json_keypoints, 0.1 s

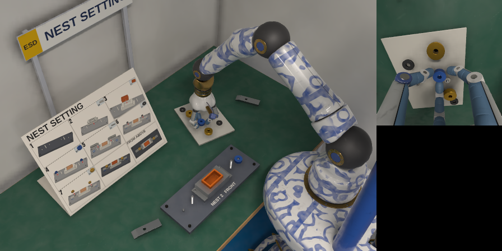R 584 -29 24, 2 0 -100, 83 56 1, 29, tips 0 -21 146, 23 13 148, -18 11 147. Base. Camera -119 784 1214, 45 -48 -75, -73 -68 0
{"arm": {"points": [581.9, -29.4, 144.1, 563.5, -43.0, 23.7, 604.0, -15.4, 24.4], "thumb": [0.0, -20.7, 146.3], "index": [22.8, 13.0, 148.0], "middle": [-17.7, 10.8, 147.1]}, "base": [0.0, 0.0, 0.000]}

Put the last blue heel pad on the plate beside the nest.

{"arm": {"points": [581.8, -30.5, 140.7, 569.5, -40.9, 20.6, 597.5, -21.8, 20.8], "thumb": [0.0, -20.3, 145.9], "index": [14.8, 9.0, 146.0], "middle": [-17.6, 10.5, 146.9]}, "base": [0.1, -0.1, 0.000]}
